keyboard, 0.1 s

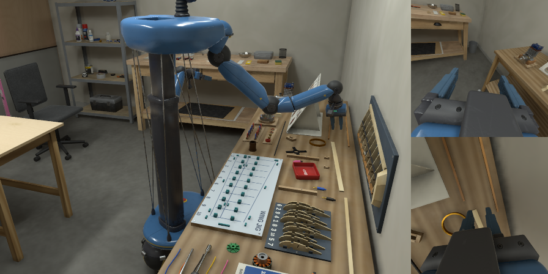R 677 659 1635, 23 97 12, 89 -16 -42, 29. L -15 546 2322, 70 34 63, 67 0 -75, 94. Base. Camera 752, -1 40 92, 100 2 0

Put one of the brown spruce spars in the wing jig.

R> d3 f1 s3
